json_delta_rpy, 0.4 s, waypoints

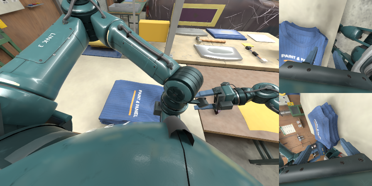R 402 -154 976, -14 87 -48, 8 -47 -88, 94. L 255 -21 989, 0 0 -100, -99 -14 0, 51. Base. Head 18 52. Camera 100 23 1340, 59 19 -79, 31 -95 0

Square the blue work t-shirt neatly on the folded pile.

{"right": {"position": {"x": -25.8, "y": -23.7, "z": -3.8}, "rotation": {"roll": 7.5, "pitch": 1.4, "yaw": 0.4}, "grip": 0.97}, "left": {"position": {"x": 0.2, "y": 0.1, "z": -0.3}, "rotation": {"roll": 0.1, "pitch": 0.0, "yaw": 0.0}}, "base": {"forward": 0.0, "left": 0.2, "turn_left": 0.0}, "head": {"pan": -0.1, "tilt": -0.1}}
